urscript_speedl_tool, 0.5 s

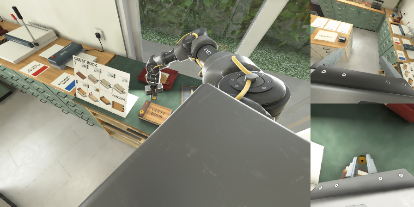R -8 726 537, 0 100 0, 97 0 24, 24. L -641 130 -236, -75 56 36, 44 0 90, 110. Base. Head -46 56. Camera 755, 0 83 56, 100 0 0

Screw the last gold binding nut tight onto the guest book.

speedl(in_tool([-0.023, -0.031, -0.126, 0.00, 0.00, -0.68]), a=5) # right
rq_move(255) # right
speedl(in_tool([0.000, 0.000, 0.000, 0.00, 0.00, 0.00]), a=5) # left
rq_move(0) # left
set_base([0.000, 0.000, 0.000])
set_head([0.00, 0.00])
